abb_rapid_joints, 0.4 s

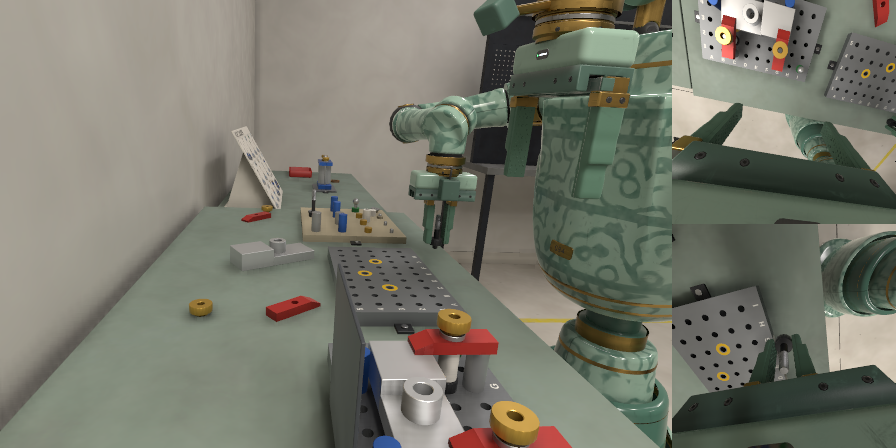R joints 84 22 -87 113 115 -113 -138, 390 -40 55, 0 1 -100, -100 8 0, 23. L joints 116 61 -92 109 146 -124 87, 445 307 224, -1 0 -100, -8 -100 0, 110. Torso joints 312. Base. Camera 720 671 269, -18 -95 -25, -98 17 6
T_ROB_R: MoveAbsJ [84.3,21.7,-86.8,112.8,114.6,-113.4,-137.7], vmax, fine, tool0;
T_ROB_R: g_MoveTo 22.7;
T_ROB_L: MoveAbsJ [115.9,61.4,-92.3,109.2,146.2,-124.1,87.5], vmax, fine, tool0;
T_ROB_L: g_MoveTo 110.0;
Set_torso [311.7];
Set_base [0.0,0.0,0.0];

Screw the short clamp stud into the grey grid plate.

T_ROB_R: MoveAbsJ [84.4,21.6,-86.9,112.7,114.7,-113.5,-137.6], vmax, fine, tool0;
T_ROB_R: g_MoveTo 0.0;
T_ROB_L: MoveAbsJ [115.9,61.4,-92.3,109.1,146.2,-124.1,87.4], vmax, fine, tool0;
Set_base [37.2,50.1,-1.7];
